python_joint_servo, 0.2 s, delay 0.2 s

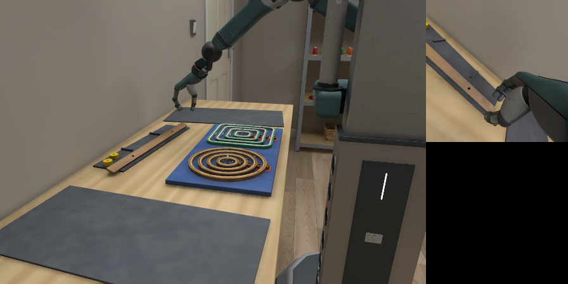R joints -85 50 82 14 -1, 102 674 101, 0 -5 -100, 8 100 -5, 36, tips 15 21 124, 21 72 125, 4 73 125. Torso joints 649. Base. Camera -1063 266 400, 91 23 -34, 25 -97 0
arm.servo_j([-1.486, 0.866, 1.436, 0.242, -0.010])
arm.gripper.move(0.036)
arm.move_thumb(0.015, 0.021, 0.124)
arm.move_index(0.021, 0.072, 0.125)
arm.move_middle(0.004, 0.073, 0.125)
torso.move(0.649)
base.move(0.000, 0.000, 0.000)

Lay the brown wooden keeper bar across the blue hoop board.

arm.servo_j([-1.469, 0.996, 1.189, 0.313, -0.004])
arm.gripper.move(0.038)
arm.move_thumb(0.015, 0.020, 0.124)
arm.move_index(0.021, 0.073, 0.125)
